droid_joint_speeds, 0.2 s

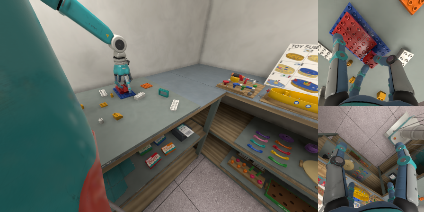R joints 77 75 -54 98 -81 104 133, 456 -360 351, 0 0 -100, 1 100 0, 126, tips 0 -73 123, 72 0 123, 0 72 123, -72 0 123. L joints 42 95 -79 87 -83 50 -1, 330 642 74, 1 8 -100, 100 -3 1, 19, tips 0 16 122, 80 0 120, 0 -16 122, -76 0 122. Torso joints 514. Base. Head 52 34. Camera 131 69 326, 51 65 -57, 78 -62 0

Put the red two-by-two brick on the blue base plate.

[0.00, 0.00, 0.00, 0.00, 0.00, 0.00, 0.00, 0.00, 0.000, 0.000, 0.000, 0.000, 0.000, 0.000, 0.000, 0.000, 0.000, 0.000, 0.000, 0.000, -0.11, -0.10, -0.02, -0.09, 0.01, -0.16, -0.15, 0.97, 0.000, 0.000, 0.000, 0.000, 0.000, 0.000, 0.000, 0.000, 0.000, 0.000, 0.000, 0.000, 0.000, 0.000, 0.000, 0.00, 0.00, 0.00]
